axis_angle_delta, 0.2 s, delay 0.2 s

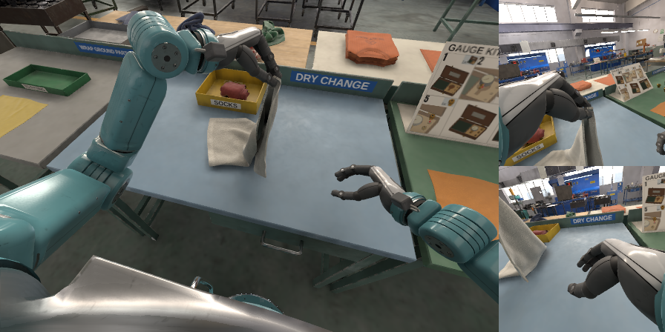R 447 -127 961, 13 75 -65, 98 -17 0, 40, tips 15 19 124, 21 74 126, 4 74 125. L 527 76 1171, 21 -65 -73, -92 13 -38, 0, tips 15 -37 126, 22 -51 126, 3 -51 126. Base. Head 15 53. Camera 125 18 1395, 58 16 -80, 26 -97 0

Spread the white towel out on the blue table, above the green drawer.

right position: 0.1 0.1 0.0; rotation: -0.49 0.85 0.20 0.1; gripper: 4.0; thumb: 0.0 0.0 0.0; index: 0.0 0.0 0.0; middle: 0.0 0.0 0.0
left position: 0.1 0.1 0.0; rotation: -0.42 0.81 -0.42 0.1; thumb: 0.1 -1.1 -0.3; index: -0.2 0.6 -0.2; middle: 0.0 0.3 -0.1
base: 0.2 0.2 -0.1
head: -0.1 0.0
